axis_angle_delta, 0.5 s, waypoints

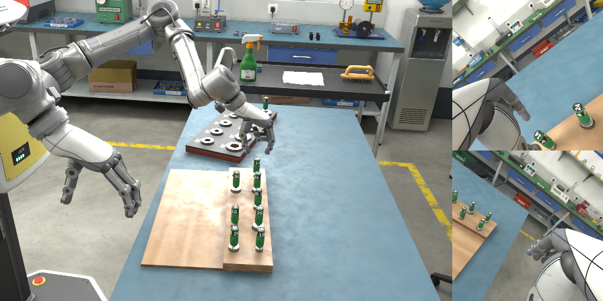R 495 -355 261, 0 0 -100, 100 0 0, 104, tips 9 -10 133, 25 112 135, 7 113 135, -11 113 131. L 736 182 116, 5 1 -100, -99 -10 -5, 25, tips 14 -22 134, 16 -79 136, 7 -47 80, -11 -44 71. Base. Camera 795 -954 694, -12 88 -46, 99 15 3

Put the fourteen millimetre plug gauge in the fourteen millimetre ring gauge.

right position: 0.0 0.0 0.0
left position: 0.1 0.1 -1.4; rotation: -0.70 -0.23 0.68 0.2; gripper: 1.7; thumb: 0.1 -0.5 0.0; index: 0.0 0.7 0.0; middle: 0.0 0.0 0.0; ring: 0.0 0.0 0.0
base: -0.1 0.0 0.0
